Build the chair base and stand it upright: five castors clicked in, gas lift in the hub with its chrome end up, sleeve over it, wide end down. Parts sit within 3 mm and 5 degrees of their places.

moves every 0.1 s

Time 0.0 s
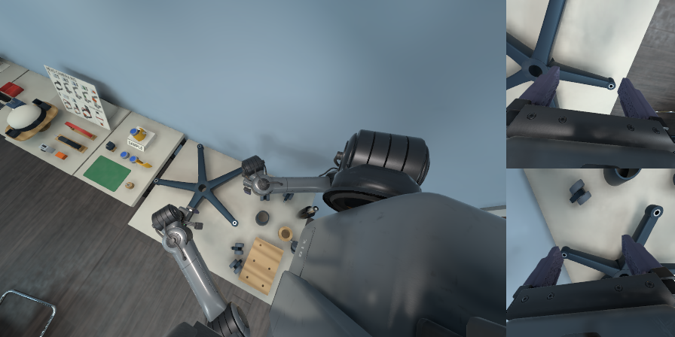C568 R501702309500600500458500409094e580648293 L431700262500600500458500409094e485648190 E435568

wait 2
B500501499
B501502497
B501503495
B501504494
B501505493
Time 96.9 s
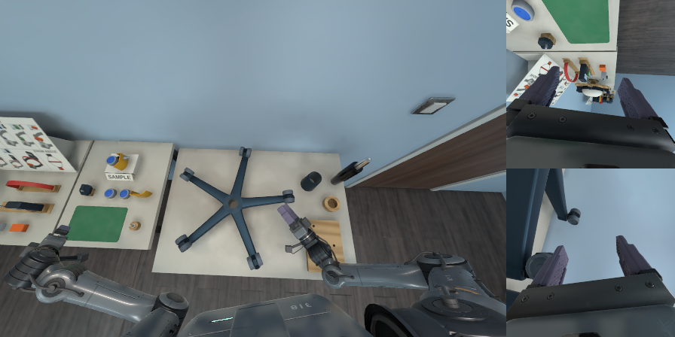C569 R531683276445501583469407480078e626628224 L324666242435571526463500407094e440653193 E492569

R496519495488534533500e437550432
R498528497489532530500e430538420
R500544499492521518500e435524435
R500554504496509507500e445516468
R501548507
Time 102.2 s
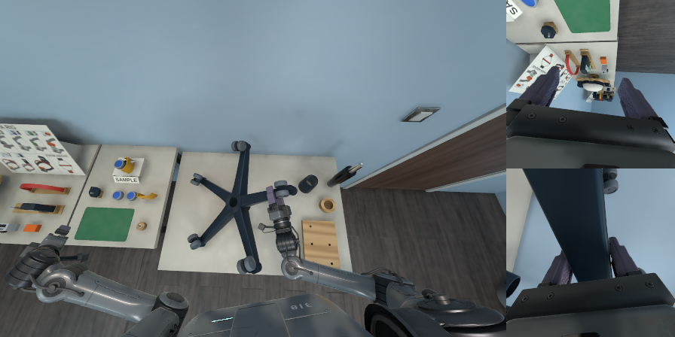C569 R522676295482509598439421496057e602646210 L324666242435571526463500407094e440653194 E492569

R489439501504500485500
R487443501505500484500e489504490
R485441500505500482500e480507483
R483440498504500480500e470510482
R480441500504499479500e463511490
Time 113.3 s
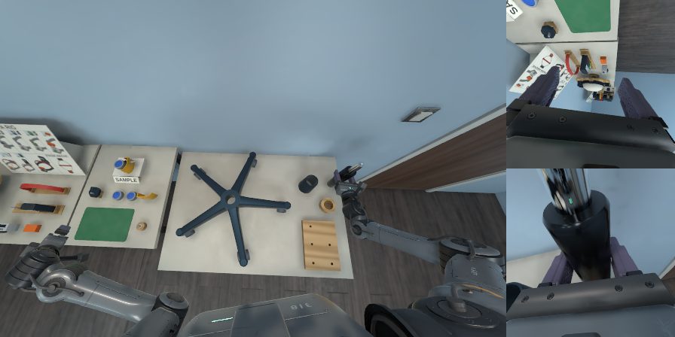C569 R616707324512534593599500488057e633618233 L324666242434571526463500407094e440653194 E492569

R499483500
R500466502501499500500
R499448503501498500500
R489442503501494500500
R471445504501486500500
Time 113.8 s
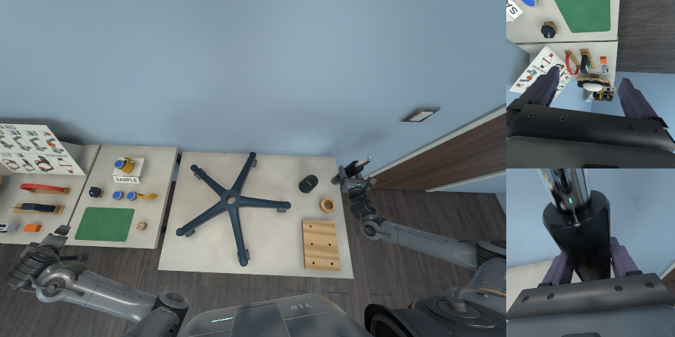C569 R613688324508535593600499492057e642603232 L324666242435571526463500407094e440653194 E492569

R454456504501480501500
R440469504501476501500
R432480504501473500500
R429486503501471501500
R429487502501470501500
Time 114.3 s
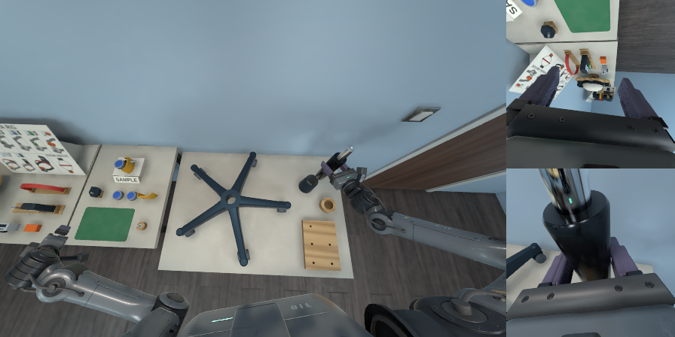C569 R581674325465535587593500537057e645594234 L324666242434571526463500407094e440653194 E492569

R430488500501469500500
R430487500501470501500e492506519
R431487500500471501500
R432487500501473500500
R433487500501477501500
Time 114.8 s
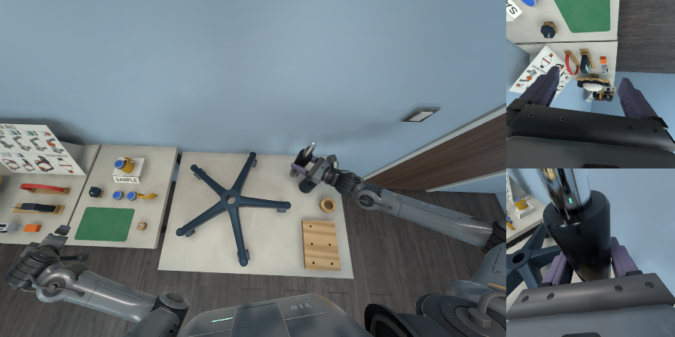C569 R544669324425535557560499580057e640598244 L324666242434571526463500407094e440653193 E492569

R439487500500482501500
R452489501500488500500
R468492501501494500500
R485495501
R497497500500499501500
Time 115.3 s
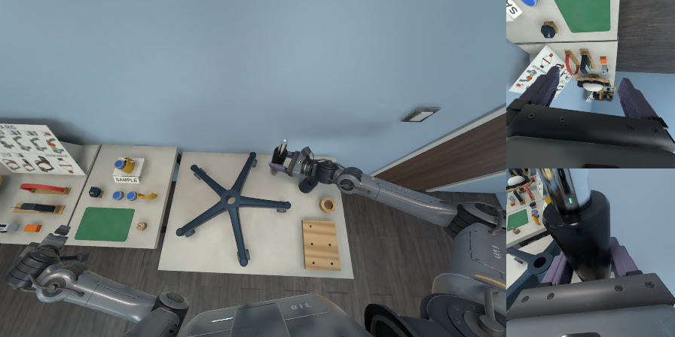C569 R522666324416534542544499590057e633605253 L324666242434571526463500407094e440653194 E492569

hold
hold
R488497494500501500500
R475497486500502500500
R462496478500503501500
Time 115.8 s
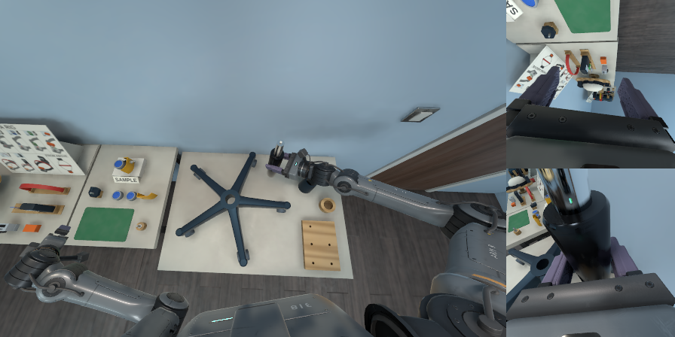C569 R517665321416534542545500589057e631607254 L324666242435571526463500407094e440653194 E492569

R455495473500505501500
R450494470500506500500e478526504
R449494470500507500500e473530504
R449494470500507501500e467535501
R450495469500506501500e462537497
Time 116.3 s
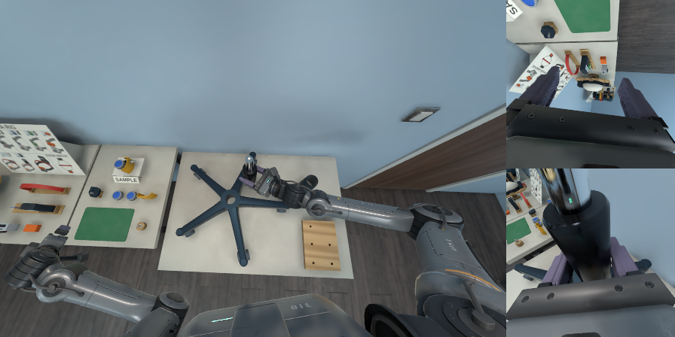C569 R490663306422534552555499583057e618623255 L324666242434571526463500407094e440653194 E492569

R451495469500505501500e458536495
R454497471500504501500
R466505479
R479512487
R492516495
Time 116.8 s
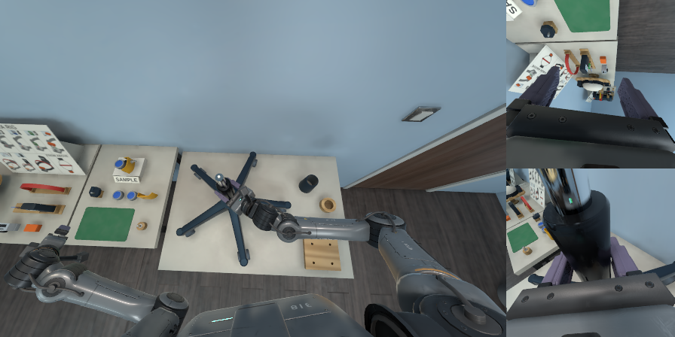C569 R469666292425534557560500580057e599638251 L324666242434571526463500407094e440653194 E492569

R498515498500500500500
R500515500
R500516500
R500522500
R500529500
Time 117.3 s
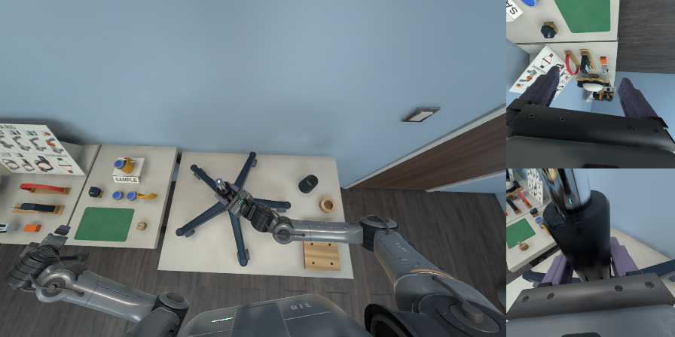C569 R468676292425534557560500580057e596640249 L324666242434571526463500407094e440653194 E492569

R500532500
R501531500
R501525500
R500517500
R500513500
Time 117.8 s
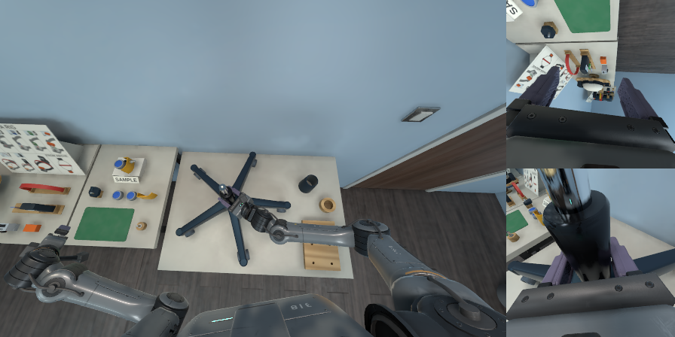C569 R468692292425534557560500580057e592643246 L324666242434571526463500407094e440653194 E492569

R501511500
R501506500
hold
hold
R500498500500500500500
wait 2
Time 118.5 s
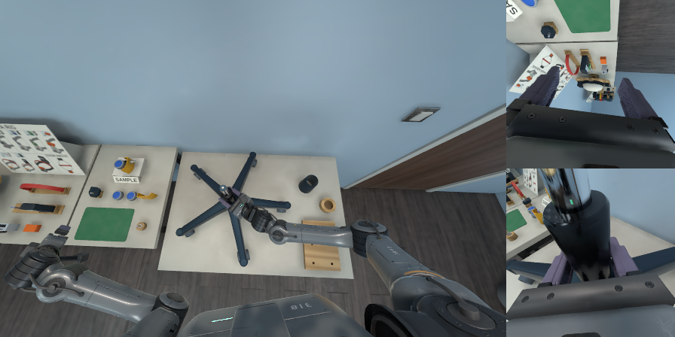C569 R468694292425533557560500580057e591644246 L324666242435571526463500407094e440653194 E492569

hold
R500500500500500500536
hold
hold
R500501500
hold
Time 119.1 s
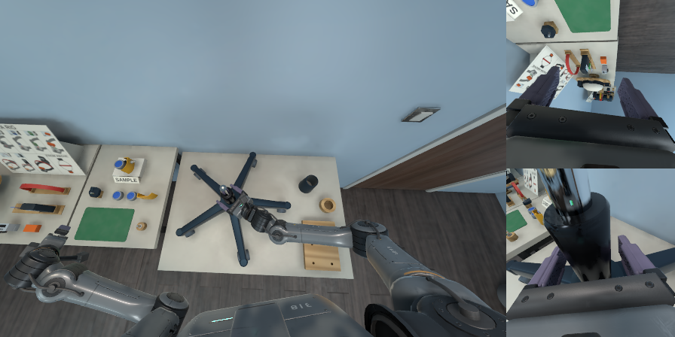C569 R468694292425533557560500580091e591644245 L324666242434571526463500407094e440653194 E492569

hold
R504500497
R514498489499500499500
R528496482499501499500
R543493479500503499500
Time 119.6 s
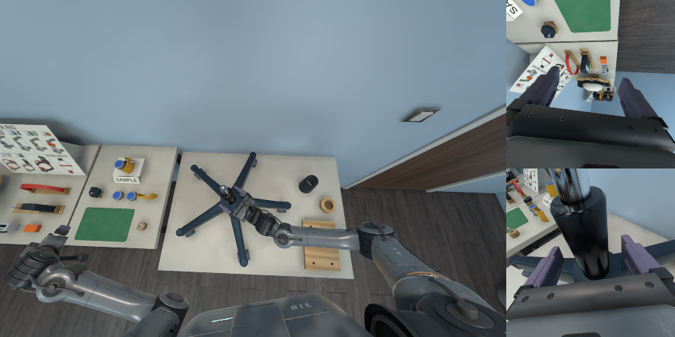C569 R474693288425534557561500580093e597642243 L324666242434571526463500407094e440653194 E492569

R553493482500506499500
R559499492499511498500
R562506502498516498500
R563511509498520498500
R564513512497523498500
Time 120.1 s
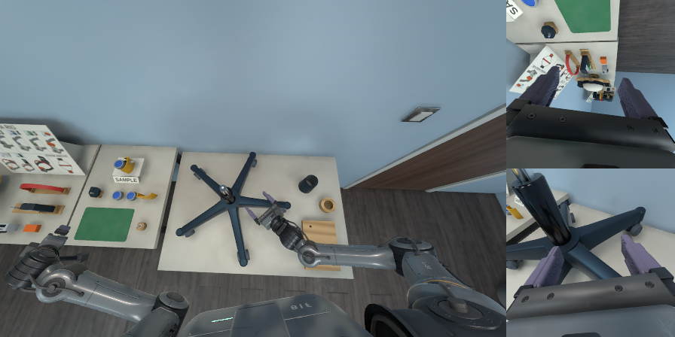C569 R507694285442538572578499563093e615636232 L324666242435571526463500407094e440653194 E492569

R565514512497525498500
R566514513497526498500e507498484
R565514512496526499500
R565514512496525499500
R566515510496524499500
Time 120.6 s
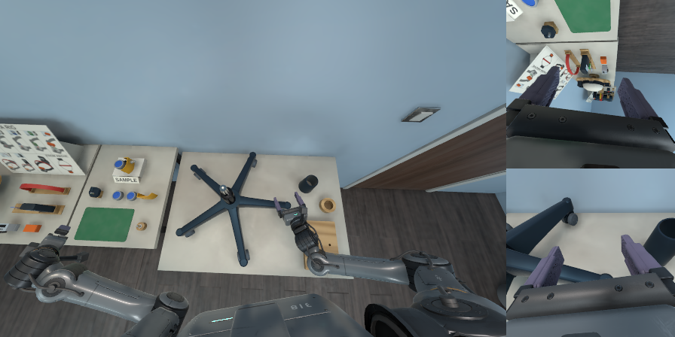C569 R543701291481545587598500522093e620634223 L324666242435571526463500407094e440653194 E492569

R565515510497522500500
R563515511497520500500
R556514512497516499500
R541513514498510500500e506493506
R525510513499505500500
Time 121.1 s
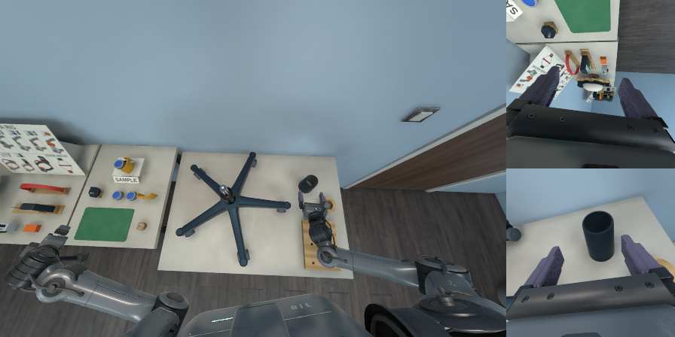C569 R573709298509550586599500490093e624630221 L324666242435571526463500407094e440653194 E492569

R511505507
R502502501500501500500
hold
hold
hold
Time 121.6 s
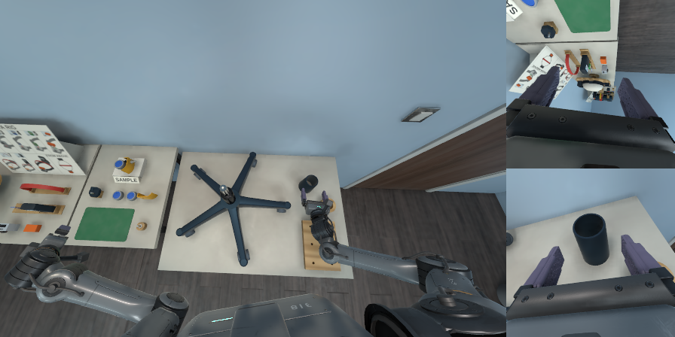C569 R576710300511550586599500488093e625630222 L324666242434571526463500407094e440653194 E492569

R501507514
R503515528
R504520537
R505522538
R504518531
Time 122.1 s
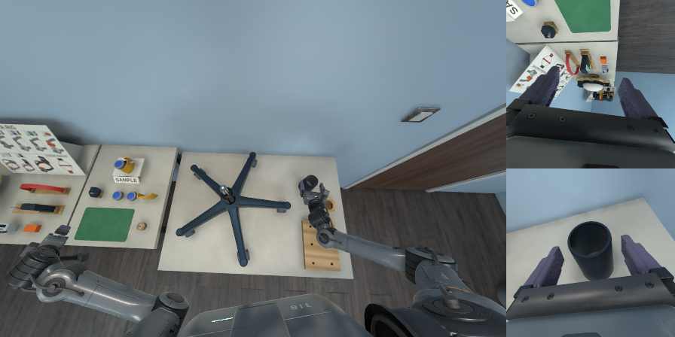C569 R578719314511550586599500488093e619634228 L324666242434571526463500407094e440653194 E492569

R503513522
R502507510
R500502503
hold
hold
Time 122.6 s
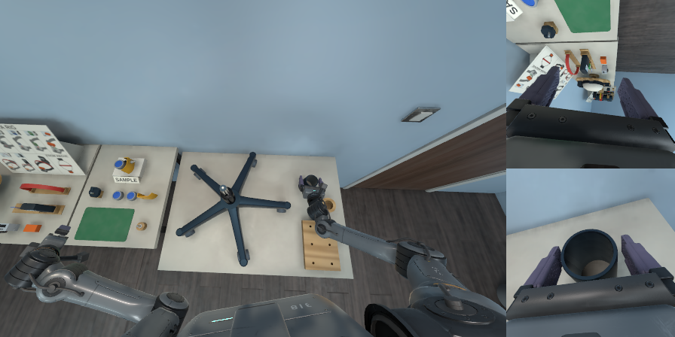C569 R579722320511550586599500488093e617635230 L324666242434571526463500407094e440653194 E492569

R500499500500500500475
hold
hold
hold
hold
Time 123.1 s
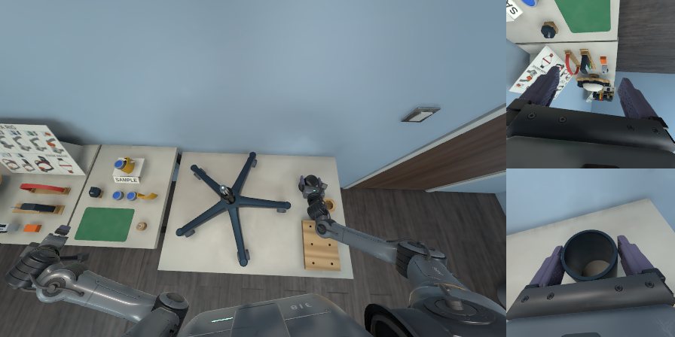C569 R579722320511550586599500488074e617635230 L324666242434571526463500407094e440653194 E492569

hold
hold
hold
R500498500500500500496
R500488500
R500475500500499500500
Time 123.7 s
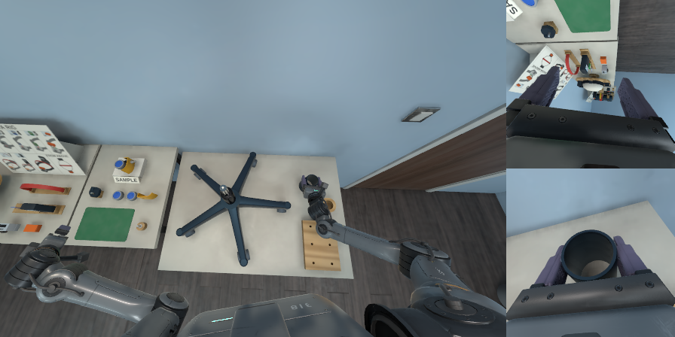C569 R578718320510550586599500488071e618634230 L324666242434571526463500407094e440653194 E492569

R500459500501497501500
R497446501501494503500
R491440503502490505500
R483438506503488506500
R471442509503486507500
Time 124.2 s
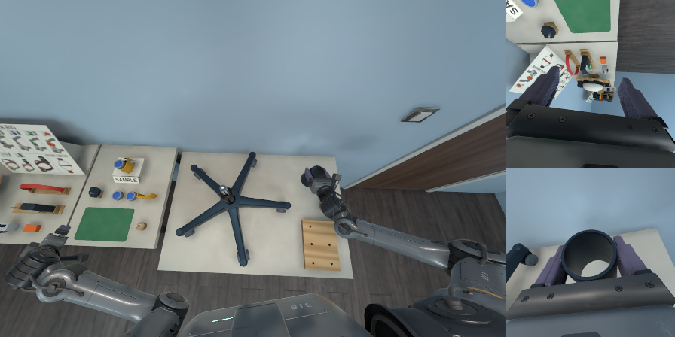C569 R573688322493547588600508504071e634617231 L324666242435571526463500407094e440653194 E492569

R459449512502484507500
R450457514503483506500
R444463515503482506500
R441465512502481505500e496496519
R442464508502480504500e496496520
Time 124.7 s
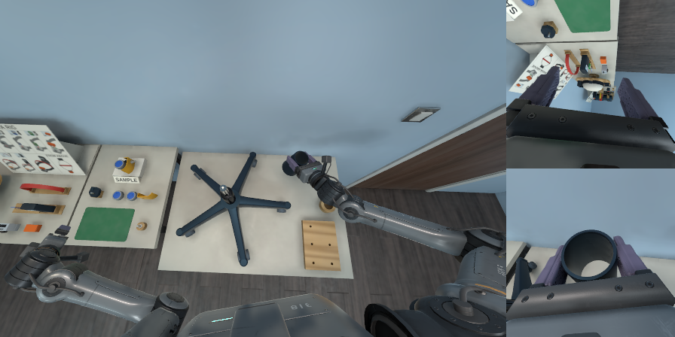C569 R544665328459541582591517537071e637609239 L324666242434571526463500407094e440653194 E492569

R443463502503479503500e495497519
R444462496502479502500
R446460491502480501500
R447460486502480499500
R450461478502481497500
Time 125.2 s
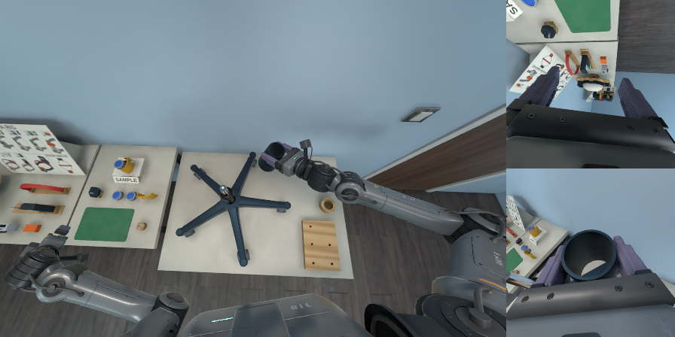C569 R514644323431538562571515569071e633608249 L324666242434571526463500407094e440653194 E492569

R454461472502482496500
R460462464502483495500
R464464458502484494500
R464472455502486494500
R459481456502487494500
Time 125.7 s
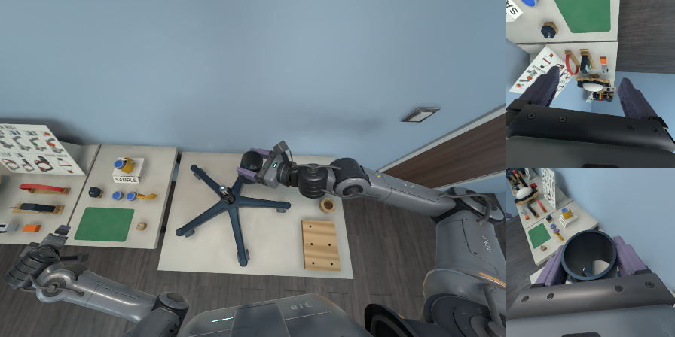C569 R492626301420543541548506587071e626606262 L324666242434571526463500407094e440653194 E492569

R450491465502489493500e454508541
R445498475501491493500
R451501484501494495500
R464502489501497498500
R481501494500498499500
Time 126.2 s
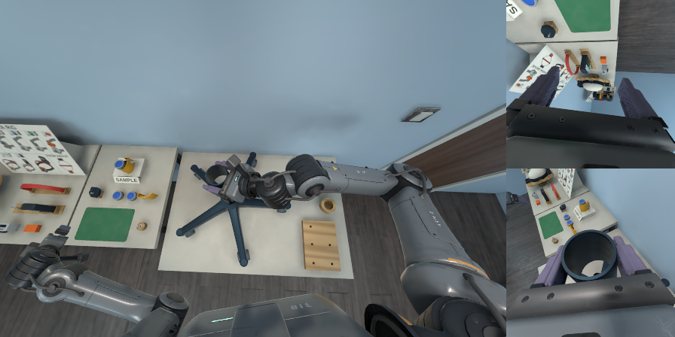C569 R468625290419549533538500593071e599611280 L324666242434571526463500407094e440653193 E492569

hold
R500500501500500500500
hold
hold
R501513499
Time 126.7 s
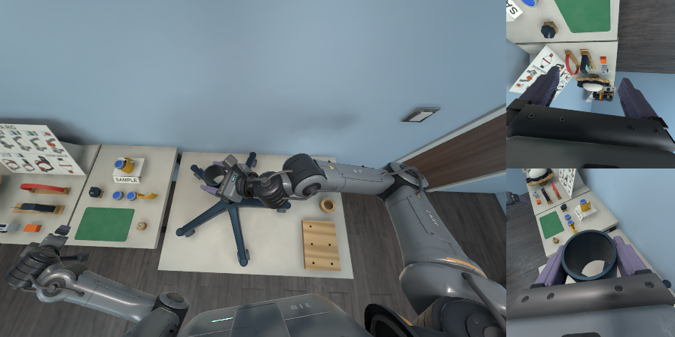C569 R468625290419549532537500593071e597612281 L324666242434571526463500407094e440653194 E492569

R501529499
R501543499
R500552500
R500557500
R501558500
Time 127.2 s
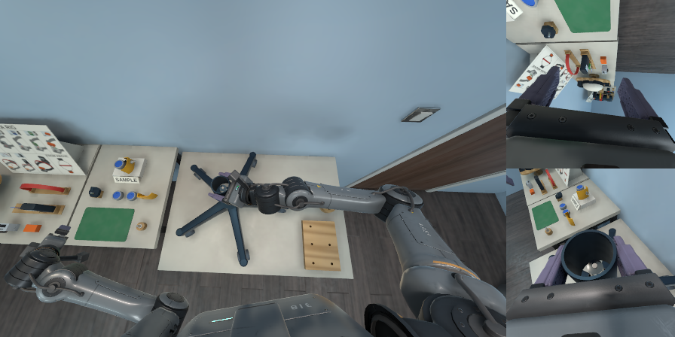C569 R468652290420550532537500593071e602623269 L324666242434571526463500407094e440653194 E492569

R501558500
R500556500
R500549500
R500539499
R500528500
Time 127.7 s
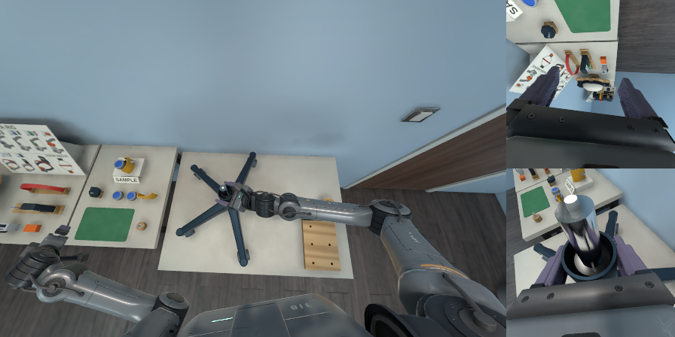C569 R468679290419550532537500593071e600632260 L324666242434571526463500407094e440653194 E492569

R500520500
R500517500
R500515500
R501509500
R501503500
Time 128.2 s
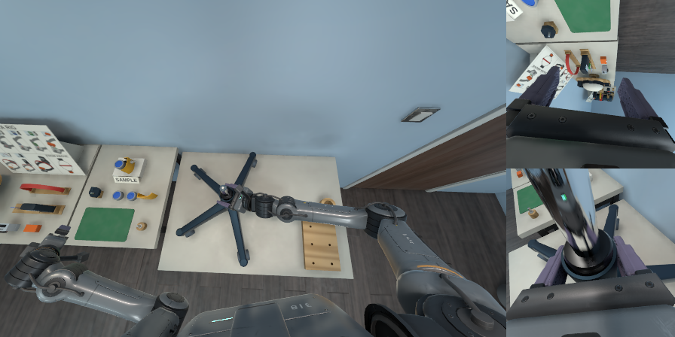C569 R468685290419549532537500593071e598634258 L324666242434571526463500407094e440653193 E492569

hold
hold
R500500500500500500500
hold
hold
hold
R500500500500500500521
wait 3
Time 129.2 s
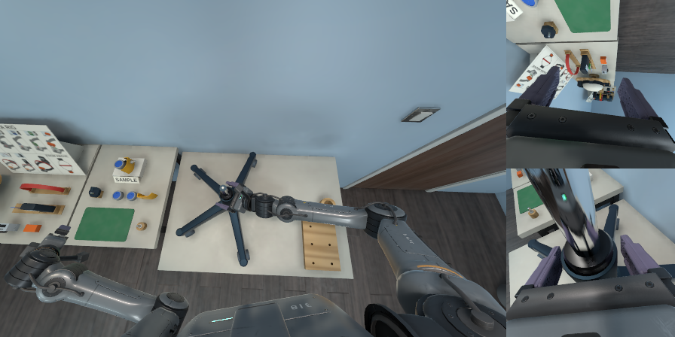C569 R468685290419549532537500593092e598634258 L324666242434571526463500407094e440653194 E492569

hold
hold
R504498498
R515494494500500499500
R526487489
R535477486
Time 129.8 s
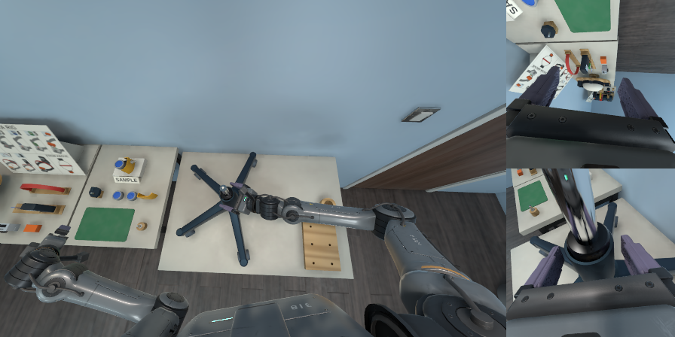C569 R474682288420550532537500593092e605631257 L324666242434571526463500407094e440653194 E492569

R539468484
R539464484
R534465486
R526470489
R517478493
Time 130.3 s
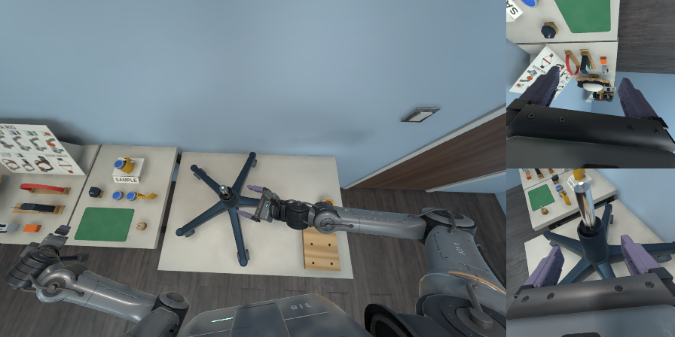C569 R493664280420550532537500593092e625617252 L324666242435571526463500407094e440653194 E492569

R507490497
hold
R499500500
hold
hold
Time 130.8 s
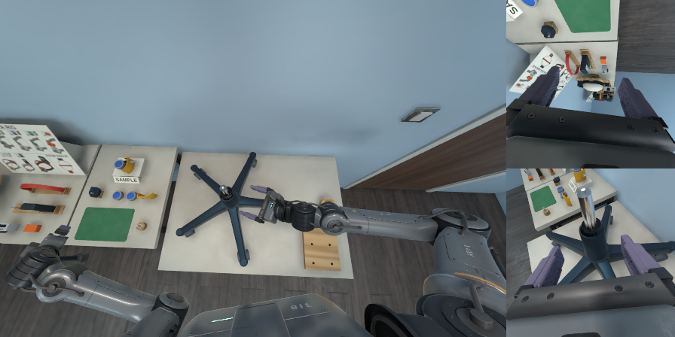C569 R495662279420550532537500593092e627615251 L324666242434571526463500407094e440653194 E492569

hold
hold
hold
hold
hold
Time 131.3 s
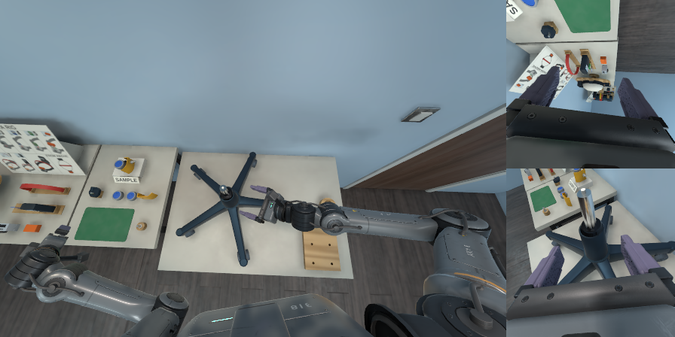C569 R495662279420550532537500593092e627615251 L324666242434571526463500407094e440653194 E492569

done
